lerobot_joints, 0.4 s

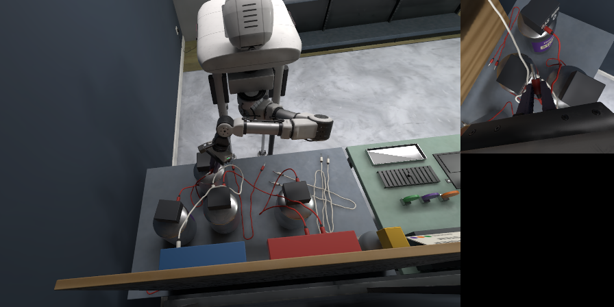R joints -47 105 62 139 -101 -77 -50, 547 -207 1085, 29 -35 -89, -75 -66 1, 15. Torso joints 639. Base. Camera 1007 -96 1910, -54 -3 -84, 8 99 -9
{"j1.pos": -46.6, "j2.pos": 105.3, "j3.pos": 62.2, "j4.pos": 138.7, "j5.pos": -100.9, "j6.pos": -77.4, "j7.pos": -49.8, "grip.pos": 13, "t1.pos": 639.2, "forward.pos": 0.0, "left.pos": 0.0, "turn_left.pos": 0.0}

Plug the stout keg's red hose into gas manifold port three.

{"j1.pos": -64.6, "j2.pos": 100.9, "j3.pos": 57.9, "j4.pos": 139.8, "j5.pos": -96.0, "j6.pos": -80.2, "j7.pos": -52.1, "grip.pos": 0, "t1.pos": 638.6, "forward.pos": 0.0, "left.pos": 0.0, "turn_left.pos": 0.0}
